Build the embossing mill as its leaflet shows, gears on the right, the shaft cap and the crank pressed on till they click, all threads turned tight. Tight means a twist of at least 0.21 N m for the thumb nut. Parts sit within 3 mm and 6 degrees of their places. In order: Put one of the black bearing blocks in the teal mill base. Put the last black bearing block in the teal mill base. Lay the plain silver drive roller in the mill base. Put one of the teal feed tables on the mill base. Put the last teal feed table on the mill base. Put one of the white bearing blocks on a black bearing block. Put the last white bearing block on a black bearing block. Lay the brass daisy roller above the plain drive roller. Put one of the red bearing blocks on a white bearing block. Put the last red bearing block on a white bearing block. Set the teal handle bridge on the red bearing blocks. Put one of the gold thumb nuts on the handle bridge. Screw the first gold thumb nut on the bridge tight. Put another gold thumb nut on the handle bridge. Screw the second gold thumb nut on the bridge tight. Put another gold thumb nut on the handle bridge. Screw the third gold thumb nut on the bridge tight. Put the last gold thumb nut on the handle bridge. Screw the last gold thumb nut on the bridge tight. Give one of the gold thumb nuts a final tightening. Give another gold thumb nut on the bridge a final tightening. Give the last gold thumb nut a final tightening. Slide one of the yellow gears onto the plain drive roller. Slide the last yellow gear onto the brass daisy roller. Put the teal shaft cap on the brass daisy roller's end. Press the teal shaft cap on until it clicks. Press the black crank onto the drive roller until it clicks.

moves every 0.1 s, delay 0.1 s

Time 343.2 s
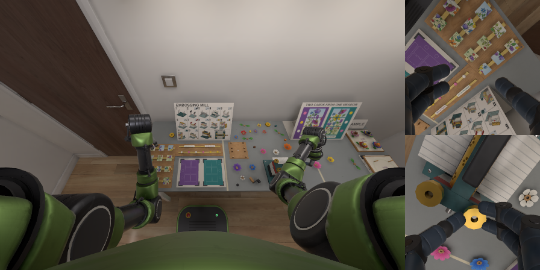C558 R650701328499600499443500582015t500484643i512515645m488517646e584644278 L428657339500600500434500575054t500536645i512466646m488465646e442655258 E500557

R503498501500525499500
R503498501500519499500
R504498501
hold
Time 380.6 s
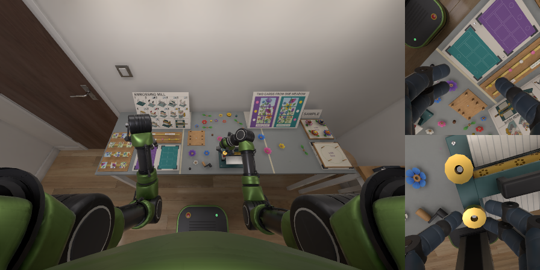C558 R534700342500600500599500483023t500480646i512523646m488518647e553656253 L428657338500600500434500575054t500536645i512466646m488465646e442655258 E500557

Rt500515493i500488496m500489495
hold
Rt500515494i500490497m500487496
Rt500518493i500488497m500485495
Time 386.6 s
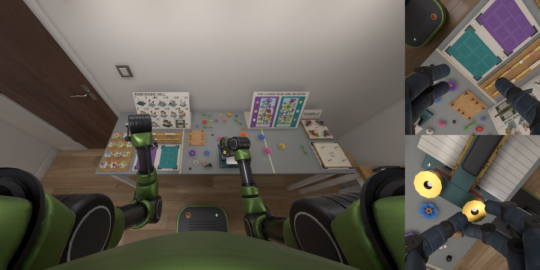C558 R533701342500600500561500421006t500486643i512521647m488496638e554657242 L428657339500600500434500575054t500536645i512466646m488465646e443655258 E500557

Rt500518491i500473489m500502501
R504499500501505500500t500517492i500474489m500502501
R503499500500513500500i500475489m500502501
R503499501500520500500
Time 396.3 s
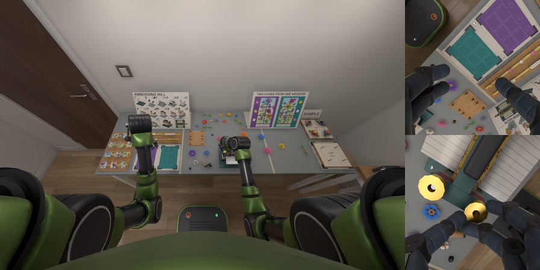C558 R533700343500600501561501421008t500484646i512524647m488494641e553657243 L428657339500600500434500575054t500536645i512466646m488465646e443655258 E500557

R503502498499505500500
R503502498499512500500t500501500
R503502498499520500500t500502500i500497500m500508505
R502501498500524499500t500503499m500507504
R502502498500521499500
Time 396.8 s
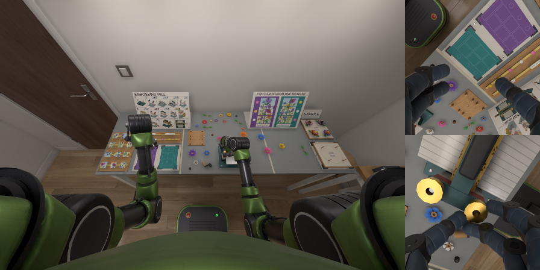C558 R533700343499600500549501413008t500484646i512523647m488495641e554657242 L428657339500600500434500575054t500536645i512466646m488465646e443655258 E500557

Rt500502499m500507504
Ri500499500m500507504
R503502498m500507504
hold
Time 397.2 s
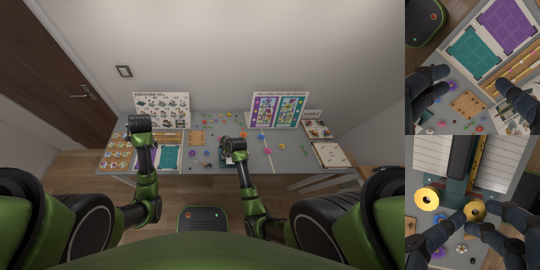C558 R533700343500600501535501406008t500484646i512523647m488496642e554657241 L428657339500600500434500575054t500536645i512466646m488465646e442655258 E500557

R503502498m500508504
Rt500501500i500499500m500506503
R505502499i500499500m500502501
R506502499t500499500i500501500m500501500
R507502499t500498500i500502500m500502500
R506501499500499499500t500496500i500504500m500504501
R506501499500490499500t500495500i500505500m500506502
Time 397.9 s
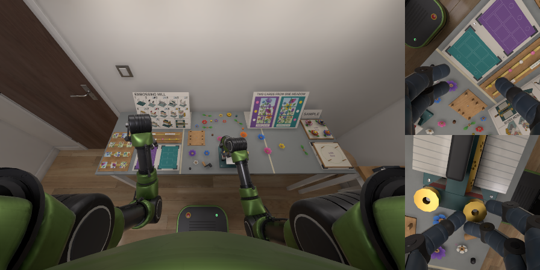C558 R534700343499600501535501406010t500483646i512524647m488496641e554657241 L428657339500600500434500575054t500536645i512466646m488465646e443655259 E500557

R505501499500478499500t500492499i500506499m500523504
R505501499500463499500t500494499i500502499m500529505
R505501499500452499500i500498499m500535506
R506500497500444499500t500499500i500495500m500543508
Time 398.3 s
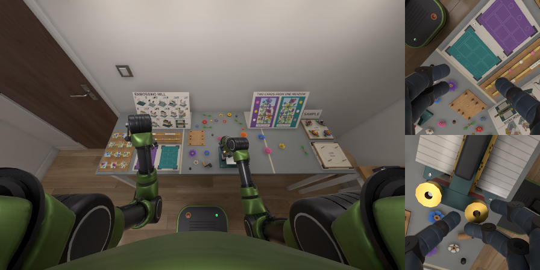C558 R533701343500600501558501418021t500475645i512529647m488498638e554656243 L429657338500600500434500575054t500536645i512466646m488465646e443655258 E500557

R507499496500442499500i500495500m500548508
R508498496500448500500i500493500m500552509
R509498496500457500500t500503501i500498500m500532513
R510498496499472500500t500508500i500498499m500523511
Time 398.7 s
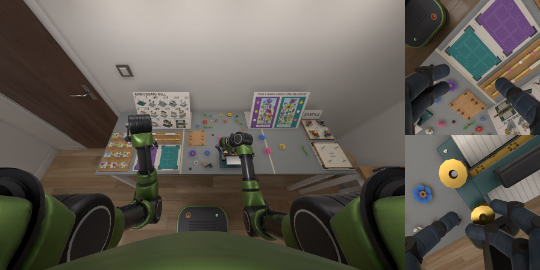C558 R533701342500600501595500470022t500475645i512530648m488498636e555656250 L429657338500600500434500575054t500536645i512466646m488465646e444655257 E500557

Rt500507498i500491498m500515510
Rt500517493i500483495m500508506
Rt500528485i500472490m500500502
Rt500527485i500474490m500499502
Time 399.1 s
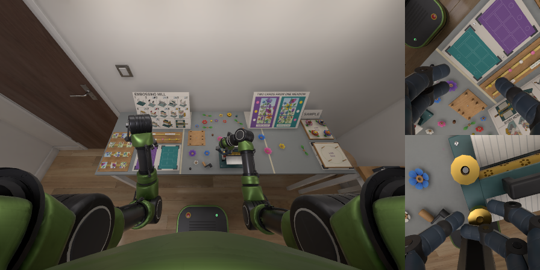C558 R534701342500600501598500482002t500486642i512520645m488490635e554656253 L429657338500600500434500575054t500536645i512466646m488465646e443655257 E500557

Rt500522489i500479492m500502503
Rt500521490i500481494
R504498497500499500500t500520490i500483494m500503503
Rt500519491i500483494m500504503
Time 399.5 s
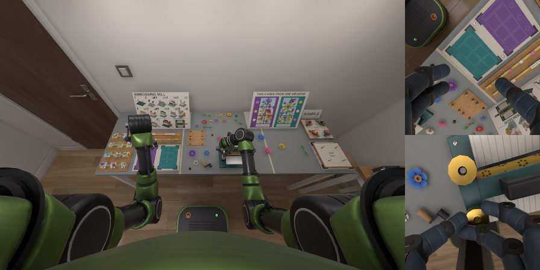C558 R534701343500600500599500483001t500486643i512518646m488490636e554656253 L428657338500600500434500575054t500536645i512466646m488465646e443655258 E500557

R504499497500501500500t500518492i500484494m500505504
R504499496500511500500t500517493i500485495
R504499496500523500500t500516494i500486496m500506505
R503499496500538500500t500515494m500507505
R502499496500549500500t500514494i500488496m500508505
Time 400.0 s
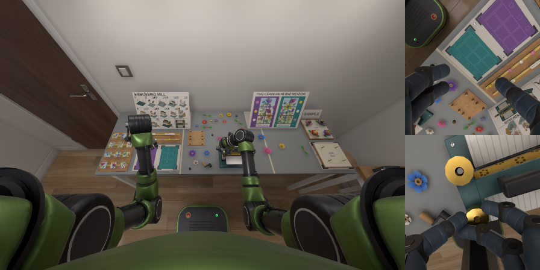C558 R534701343500600501593500463001t500485644i512518646m488490636e553656250 L428657338500600500434500575054t500536645i512466646m488465646e443655258 E500557

R502499494500549501500t500513495m500508506
R500500493500543501500t500510496i500491497m500509506
R499500493500528500500t500509497i500493497m500509506
Rt500508497i500494498m500510506
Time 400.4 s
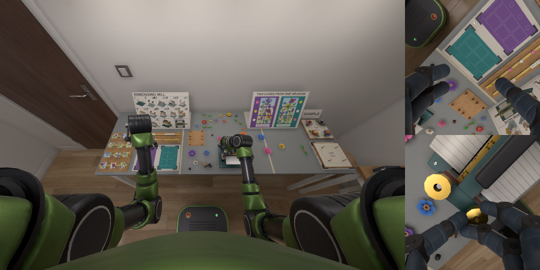C558 R534700343500600501567501426002t500485644i512517646m488492638e553656243 L428657338500600500434500575054t500536645i512466646m488465646e442655257 E500557

Rt500507498i500495498m500510506
R499502495t500506498m500510506
Rt500505498i500495498m500511506
Rt500505499
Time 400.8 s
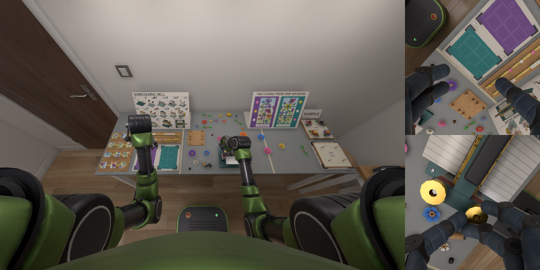C558 R534700343500600502561501421004t500485644i512518646m488493639e553656243 L428657338500600500434500575054t500536645i512466646m488465646e442655258 E500557

R499502494499505500500t500504499i500496499
R499502494499513500500
R499503495499520500500
R498503495499524500500t500503499m500511507
R498503495499521500500i500496499
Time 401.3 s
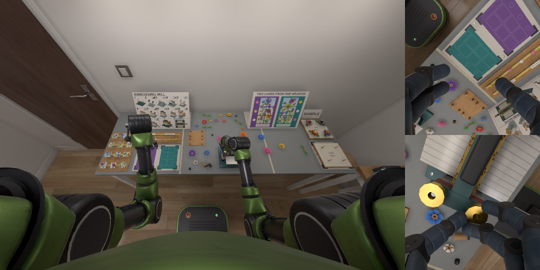C558 R534700343500600502549501413005t500485645i512519647m488495639e553656241 L428657338500600500434500575054t500536645i512466646m488465646e442655258 E500557

R498503496499514500500
Ri500493498m500510506
Ri500494498
hold
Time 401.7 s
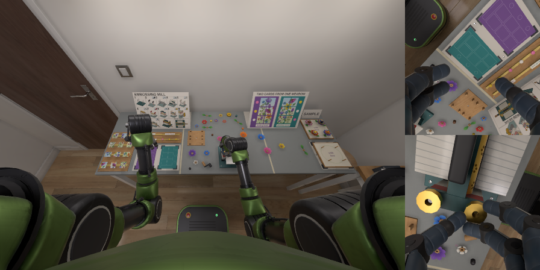C558 R534699343500600501535501406007t500484645i512521647m488495640e553657241 L428657339500600500434500575054t500536645i512466646m488465646e442655258 E500557

hold
R501504497t500502499i500497499m500505502
R503504498t500499500i500500501m500499500
R503503498t500498500i500502500m500502500
R503503498499498500500t500497500i500503500m500503501
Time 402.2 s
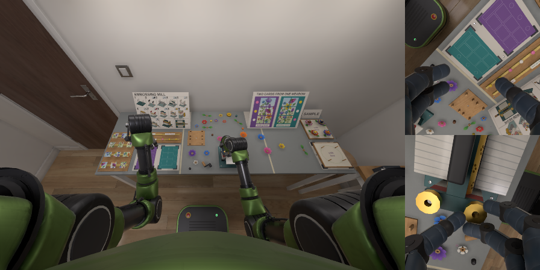C558 R534700343500600501535501406009t500482645i512522648m488494639e554657242 L428657339500600500434500575054t500536645i512466646m488465646e442655259 E500557

R502502498499489500500t500497500i500504500m500506502
R502502498499478500500t500493500i500507500m500518505
R501502498499463499500t500493500i500503499m500528507
R501502497500452499500t500496500i500499499m500534508
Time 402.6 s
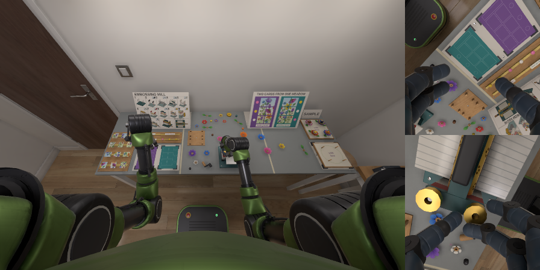C558 R534700343500600500552500415020t500476645i512527647m488500638e553657243 L428657339500600500434500575054t500536645i512466646m488465646e442655258 E500557

R500503497500445499500m500538508
R501504497500443500500m500538508
R501504497499449500500m500536508
R502505497499457500500t500504500i500496500m500518508
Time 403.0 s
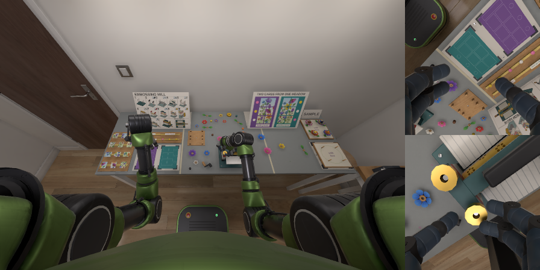C558 R534699343501600501594500465031t500475645i512524647m488522643e554656250 L428657339500600500434500575054t500536645i512466646m488465646e443655259 E500557

R503506497499472500500t500510500i500490500m500501507
R502502499500485501500i500493500m500490501
Rt500504500i500495500m500486499
Rt500505498i500496499m500494498
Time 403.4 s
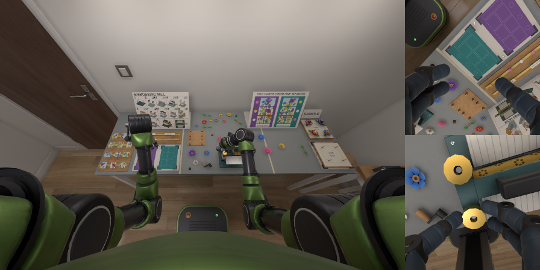C558 R534701342500600500599500483022t500481646i512518647m488521647e553656253 L428657338500600500434500575054t500536645i512466646m488465646e442655258 E500557

Rt500518492i500487495m500488495
Rt500526487i500480491m500483492
Rt500526486i500478490m500483492
R501499499500502500500t500526486i500478490m500483493
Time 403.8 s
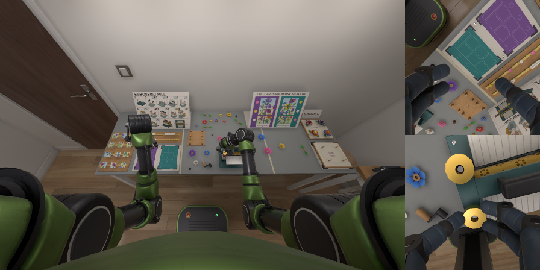C558 R534701342500600500599500484016t500484644i512517646m488517645e553656253 L428657338500600500434500575054t500536645i512466646m488465646e442655258 E500557

R501498498500511500500t500527486i500477490m500483493
R501498498500524500500t500528484i500476489m500482492
R500498498500539500500m500481492
R500498497500550500500
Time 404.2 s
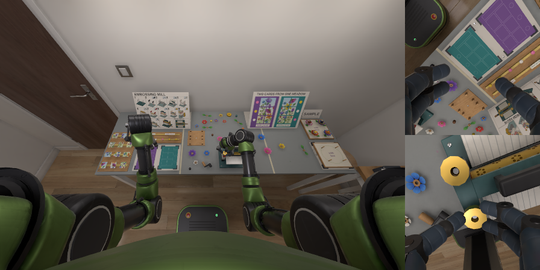C558 R534701342500600500593500464017t500483644i512517646m488517645e553656250 L428657338500600500434500575054t500536645i512466646m488465646e442655258 E500557

R499498497501550501500t500529484
R498499495501543501500m500478491
R497498494501529501500i500480490m500476490
hold
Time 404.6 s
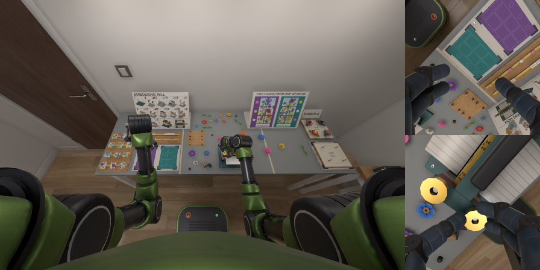C558 R534701343500600501564500423015t500484644i512513645m488519645e553656243 L428657338500600500434500575054t500536645i512466646m488465646e442655257 E500557

hold
hold
hold
hold
R496499495500510500500
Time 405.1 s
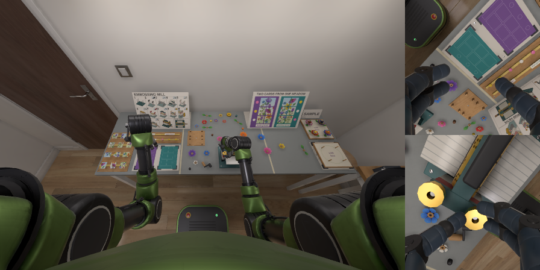C558 R534701343500600501562501421015t500484643i512513645m488519645e553656242 L428657338500600500434500575054t500536645i512466646m488465646e442655257 E500557

R496499495499518500500
R496499495499524501500
R496499495500525501500
R495499495500519501500i500480490m500478490
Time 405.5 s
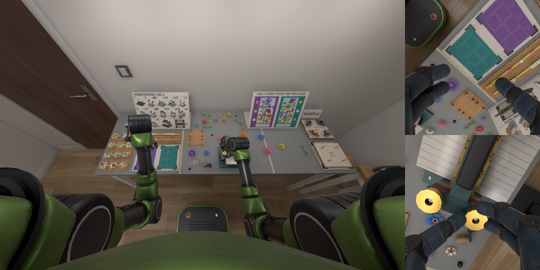C558 R534701343501600501544500410014t500485643i512511645m488520646e552656241 L428657338500600500434500575054t500536645i512466646m488465646e441655257 E500557

R494498494500512501500
hold
hold
hold
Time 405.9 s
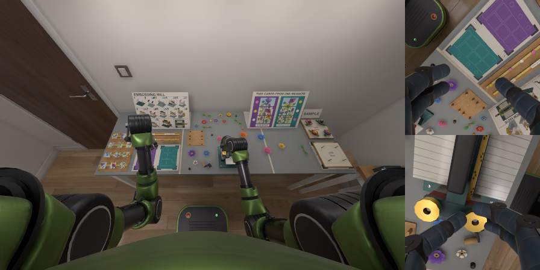C558 R534701343501600501535501406012t500485643i512509644m488520645e552656240 L428657338500600500434500575054t500536645i512466646m488465646e441655257 E500557

hold
Rt500514494i500492497m500488497
Rt500499500i500499500m500499500
Rt500499500i500501500m500501500
Rt500498500i500502500m500503500
Rt500498500i500503500m500504500
Ri500503499m500503500
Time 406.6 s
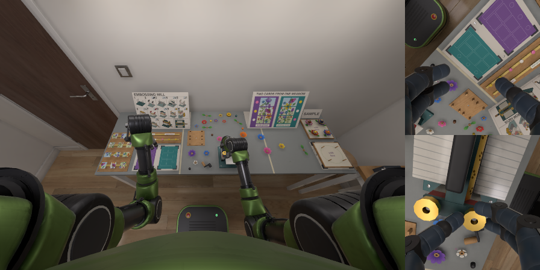C558 R534701343501600501535501406019t500481644i512512645m488522646e552656241 L428657338500600500434500575054t500536645i512466646m488465646e441655258 E500557

Rt500499499m500500499
Rm500497500
R496487498500498501500i500501499
R501464499500493501500m500498500
